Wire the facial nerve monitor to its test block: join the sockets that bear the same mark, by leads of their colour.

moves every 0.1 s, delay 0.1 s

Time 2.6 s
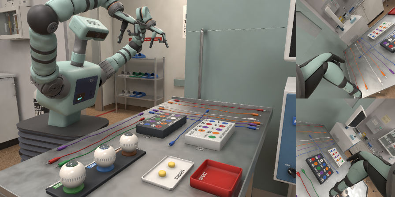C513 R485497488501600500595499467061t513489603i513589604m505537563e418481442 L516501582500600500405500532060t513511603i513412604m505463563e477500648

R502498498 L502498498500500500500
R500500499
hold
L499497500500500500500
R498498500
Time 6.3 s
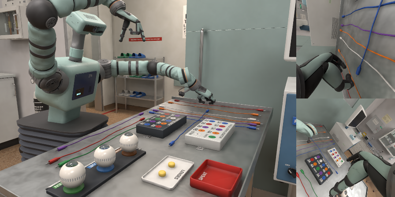C513 R486497487500600500595500468061t513489603i513589604m505537563e418479441 L578577548528582550412500548010t514477590i514445591m505464563e508534602

L499498500501500499500
L500501501503500498500
L500505501505500497500
L501510502508499496500
L502515503511499494500
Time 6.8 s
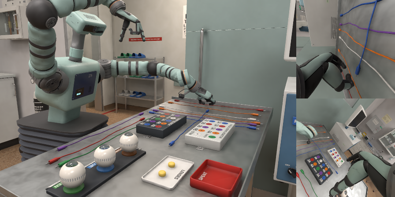C513 R486497487500600500595500468061t513489603i513589604m505537563e418479441 L579580549531576557412500548010t514477590i514445591m505464563e508535600

L502517503510500495500
L501516502507500496500
L500512501504500497500
L499508501e500503493
L498503501
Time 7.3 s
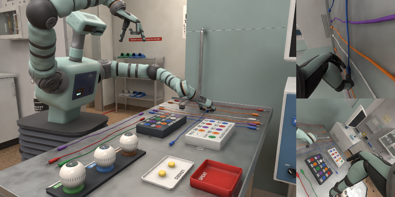C513 R486497487500600500595500468061t513489603i513589604m505537563e418479441 L580588550535567565412500548010t514477590i514445591m505464563e508540595

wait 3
L499499501
L499500501
L499501501
hold
L499501500t501495500i501505500
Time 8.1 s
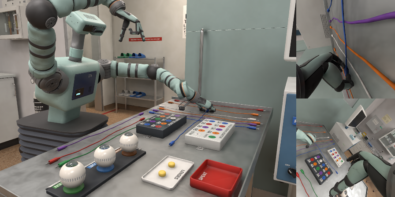C513 R485497487500600500595500468061t513489603i513589604m505537563e418479441 L580589550536567565412500548010t514477590i514444591m505464563e508540595

L499502500
hold
Li501505500
hold
L499501502t500499500i500505500
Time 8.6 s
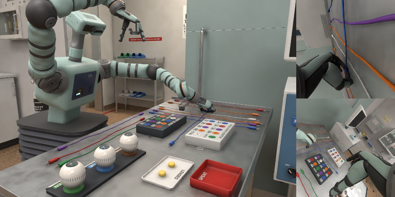C513 R485497487500600500595500468061t513489603i513589604m505537563e418479441 L580588549536567565412501548004t514472590i515448592m505464563e508540595

Lt500498500i500505500
Li500505500
Lt501499499i501503498
L498502502t501492496i502509495m500500498
Lt502486491i503515490m500500497
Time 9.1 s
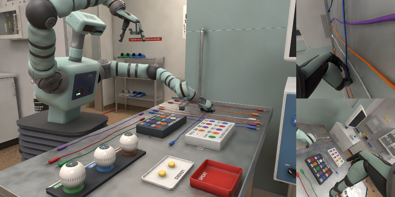C513 R485497487500600500595500468061t513489603i513589604m505537563e418479441 L580589550536567565412501548001t514471590i515451591m505464562e508540595

L498501501t502484491i503516490
Lt502483491i503517490m500500497
hold
L499501501t503483490i503517489m500500497
hold
